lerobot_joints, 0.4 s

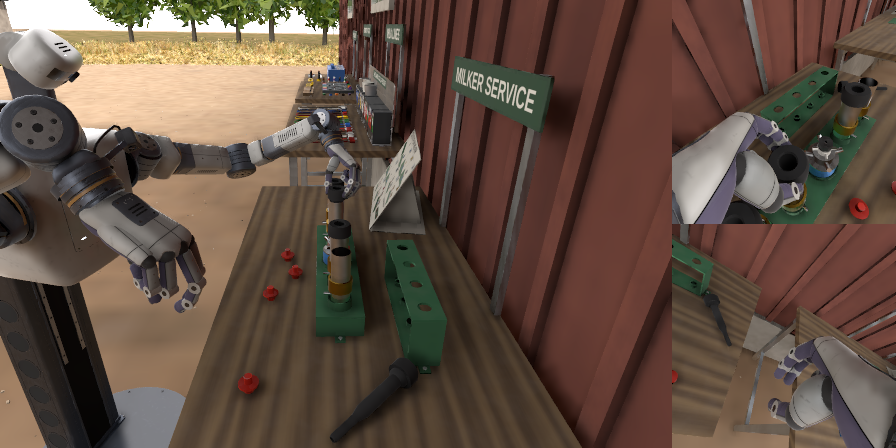R joints 127 68 -97 113 -93 84 -135, 504 -305 335, -1 -1 -100, 100 0 -1, 24, tips 15 27 124, 24 66 125, 6 67 125, -10 40 66, -21 39 59. L joints 50 63 -21 83 98 -82 6, 565 386 221, -13 -50 -86, -97 26 0, 37, tips 16 -19 124, 24 -71 125, 6 -71 125, -10 -43 56, -22 -42 51. Torso joints 590. Base. Camera 797 -680 641, -20 88 -43, 97 22 1
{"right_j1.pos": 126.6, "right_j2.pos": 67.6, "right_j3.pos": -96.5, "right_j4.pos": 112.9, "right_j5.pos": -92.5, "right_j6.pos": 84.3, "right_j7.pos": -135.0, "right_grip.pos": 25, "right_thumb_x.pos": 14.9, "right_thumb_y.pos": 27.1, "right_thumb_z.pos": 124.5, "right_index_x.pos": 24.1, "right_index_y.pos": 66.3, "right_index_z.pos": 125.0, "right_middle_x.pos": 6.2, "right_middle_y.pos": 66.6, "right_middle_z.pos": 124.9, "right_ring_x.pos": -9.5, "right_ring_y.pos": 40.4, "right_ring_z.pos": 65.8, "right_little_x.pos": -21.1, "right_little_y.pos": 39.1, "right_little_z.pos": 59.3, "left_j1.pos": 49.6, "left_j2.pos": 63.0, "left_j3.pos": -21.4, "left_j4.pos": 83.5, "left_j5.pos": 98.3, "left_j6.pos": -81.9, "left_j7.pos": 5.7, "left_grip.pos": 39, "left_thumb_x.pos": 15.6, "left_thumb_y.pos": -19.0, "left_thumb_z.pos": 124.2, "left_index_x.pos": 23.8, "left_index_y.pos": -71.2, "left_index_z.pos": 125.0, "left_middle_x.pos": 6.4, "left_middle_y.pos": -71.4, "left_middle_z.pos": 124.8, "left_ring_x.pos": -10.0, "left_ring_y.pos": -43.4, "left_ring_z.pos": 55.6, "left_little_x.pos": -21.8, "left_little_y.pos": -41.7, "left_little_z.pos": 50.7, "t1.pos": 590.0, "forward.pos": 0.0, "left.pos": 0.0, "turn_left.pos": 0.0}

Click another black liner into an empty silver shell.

{"right_j1.pos": 126.6, "right_j2.pos": 67.5, "right_j3.pos": -96.6, "right_j4.pos": 112.8, "right_j5.pos": -92.6, "right_j6.pos": 84.3, "right_j7.pos": -135.0, "right_grip.pos": 25, "right_thumb_x.pos": 14.4, "right_thumb_y.pos": 26.7, "right_thumb_z.pos": 124.5, "right_index_x.pos": 24.1, "right_index_y.pos": 67.3, "right_index_z.pos": 125.8, "right_middle_x.pos": 6.2, "right_middle_y.pos": 66.7, "right_middle_z.pos": 124.8, "right_ring_x.pos": -9.6, "right_ring_y.pos": 40.4, "right_ring_z.pos": 65.9, "right_little_x.pos": -20.9, "right_little_y.pos": 39.1, "right_little_z.pos": 59.4, "left_j1.pos": 47.7, "left_j2.pos": 63.0, "left_j3.pos": -21.2, "left_j4.pos": 83.5, "left_j5.pos": 98.4, "left_j6.pos": -80.6, "left_j7.pos": 4.6, "left_grip.pos": 26, "left_thumb_x.pos": 18.4, "left_thumb_y.pos": -50.6, "left_thumb_z.pos": 114.7, "left_index_x.pos": 21.6, "left_index_y.pos": -55.6, "left_index_z.pos": 121.6, "left_middle_x.pos": 5.4, "left_middle_y.pos": -56.9, "left_middle_z.pos": 119.3, "left_ring_x.pos": -10.3, "left_ring_y.pos": -42.8, "left_ring_z.pos": 55.7, "left_little_x.pos": -21.4, "left_little_y.pos": -41.7, "left_little_z.pos": 50.7, "t1.pos": 590.0, "forward.pos": 0.0, "left.pos": 0.0, "turn_left.pos": 0.0}
